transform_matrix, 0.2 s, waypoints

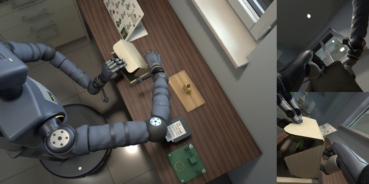R 622 -78 794, 19 36 -91, 43 81 41, 19, tips 16 30 124, 21 65 125, 4 64 125, -13 65 121, -28 67 109. L 490 -38 862, 98 -18 6, 6 0 -100, 0, tips 15 -39 125, 20 -53 125, 4 -53 125, -13 -52 121, -28 -49 109. Camera 196 -475 1976, 21 24 -95, 75 -66 0
right matrix: -0.883 0.428 0.194 0.622 0.469 0.807 0.358 -0.078 -0.003 0.407 -0.913 0.794; gripper: 0.019; thumb: 0.016 0.030 0.124; index: 0.021 0.065 0.125; middle: 0.004 0.064 0.125; ring: -0.013 0.065 0.121; little: -0.028 0.067 0.109
left matrix: -0.177 0.058 0.983 0.490 -0.984 -0.004 -0.177 -0.038 -0.006 -0.998 0.058 0.862; gripper: 0.000; thumb: 0.015 -0.039 0.125; index: 0.020 -0.053 0.125; middle: 0.004 -0.053 0.125; ring: -0.013 -0.052 0.121; little: -0.028 -0.049 0.109

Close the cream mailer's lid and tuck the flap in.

right matrix: -0.882 0.430 0.191 0.616 0.471 0.806 0.360 -0.075 0.001 0.407 -0.913 0.800; gripper: 0.024; thumb: 0.021 0.024 0.125; ring: -0.013 0.064 0.121
left matrix: -0.177 0.024 0.984 0.490 -0.984 -0.003 -0.177 -0.037 -0.001 -1.000 0.024 0.853; thumb: 0.015 -0.045 0.123; index: 0.020 -0.050 0.124; middle: 0.004 -0.050 0.125; ring: -0.013 -0.050 0.121
